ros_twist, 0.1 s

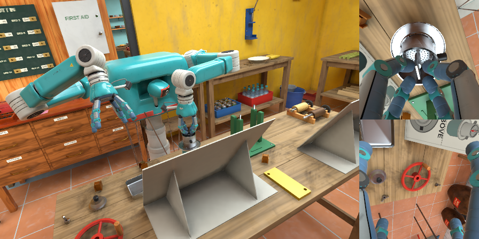R 474 -281 1094, 47 0 -88, 69 -62 37, 126, tips 0 -73 123, 72 0 123, 0 72 123, -72 0 123. L 441 3 953, -1 1 -100, -96 -27 1, 16, tips 0 15 123, 16 0 123, 0 -15 123, -15 0 123. Base. Camera 1095 -339 1358, -82 38 -43, 47 88 -11

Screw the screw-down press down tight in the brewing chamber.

right_twist: {linear: {x: 0.000, y: 0.000, z: 0.000}, angular: {x: 0.00, y: 0.00, z: 0.00}}
right_gripper: {position: 0.126}
right_thumb: {thumb_x: 0.000, thumb_y: 0.000, thumb_z: 0.000}
right_index: {index_x: 0.000, index_y: 0.000, index_z: 0.000}
right_middle: {middle_x: 0.000, middle_y: 0.000, middle_z: 0.000}
right_ring: {ring_x: 0.000, ring_y: 0.000, ring_z: 0.000}
left_twist: {linear: {x: -0.002, y: 0.000, z: -0.010}, angular: {x: 0.03, y: -0.02, z: 0.20}}
left_gripper: {position: 0.008}
left_thumb: {thumb_x: 0.000, thumb_y: -0.014, thumb_z: 0.001}
left_index: {index_x: 0.000, index_y: 0.000, index_z: 0.000}
left_middle: {middle_x: 0.000, middle_y: 0.021, middle_z: -0.001}
left_ring: {ring_x: 0.013, ring_y: 0.000, ring_z: 0.003}
cmd_vel: {linear: {x: 0.000, y: 0.000}, angular: {z: 0.00}}
